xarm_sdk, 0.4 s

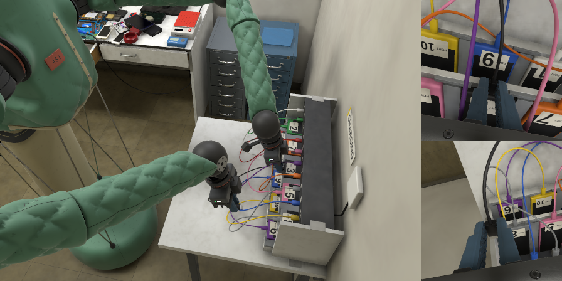R 770 -292 237, 31 1 -95, -3 100 0, 15. L 886 -45 123, 31 1 -95, -3 100 0, 11. Base. Camera 842 -772 1080, -17 63 -76, 97 23 -3
right.set_servo_cartesian([770.0, -291.7, 236.7, 179.9, 17.9, -178.4])
right.set_gripper_position(114)
left.set_servo_cartesian([885.9, -44.7, 123.1, 179.9, 18.2, -178.3])
left.set_gripper_position(83)
base.move(0.0, 0.0, 0.0)

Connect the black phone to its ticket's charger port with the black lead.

right.set_servo_cartesian([769.4, -291.6, 237.2, 179.9, 17.9, -178.4])
right.set_gripper_position(0)
left.set_servo_cartesian([881.2, -45.0, 129.0, 179.8, 17.8, -178.3])
left.set_gripper_position(199)
base.move(-0.2, 0.0, 0.0)
